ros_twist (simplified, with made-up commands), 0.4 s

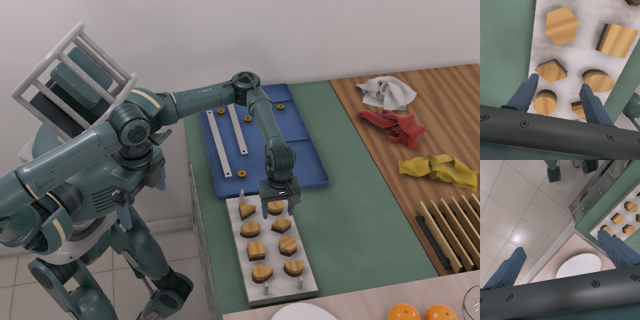R 325 -136 443, 0 0 -100, 0 100 0, 110. L 472 249 107, 1 0 -100, -78 -62 0, 63. Base. Camera 837 -689 1239, -34 65 -68, 88 47 0

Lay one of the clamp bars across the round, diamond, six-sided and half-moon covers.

right_twist: {linear: {x: 0.000, y: 0.000, z: 0.000}, angular: {x: 0.00, y: 0.00, z: 0.00}}
right_gripper: {position: 0.110}
left_twist: {linear: {x: -0.188, y: 0.182, z: -0.001}, angular: {x: 0.00, y: -0.01, z: 0.04}}
left_gripper: {position: 0.063}
cmd_vel: {linear: {x: 0.000, y: 0.000}, angular: {z: 0.000}}
